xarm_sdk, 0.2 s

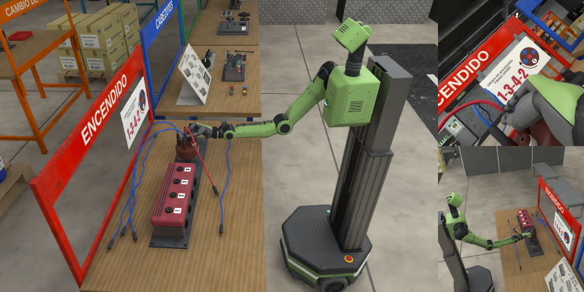R 791 -92 183, 78 62 -2, 61 -77 18, 7, tips 19 33 125, 22 55 127, 1 53 126, -12 49 120. Base. Camera 679 1340 1149, -3 -81 -59, -100 6 -3
arm.set_servo_cartesian([791.1, -91.7, 182.8, 95.1, -79.7, 123.5])
arm.set_gripper_position(60)
arm.move_thumb(18.6, 32.5, 125.1)
arm.move_index(22.2, 55.2, 127.0)
arm.move_middle(1.1, 53.3, 125.6)
arm.move_ring(-11.9, 48.6, 120.3)
base.move(0.0, 0.0, 0.0)

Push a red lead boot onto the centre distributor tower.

arm.set_servo_cartesian([792.3, -91.0, 183.8, 92.8, -79.8, 125.7])
arm.set_gripper_position(0)
arm.move_thumb(20.6, 77.6, 102.1)
arm.move_index(18.2, 25.2, 112.0)
arm.move_middle(5.4, 41.1, 118.6)
arm.move_ring(-11.9, 46.4, 119.6)
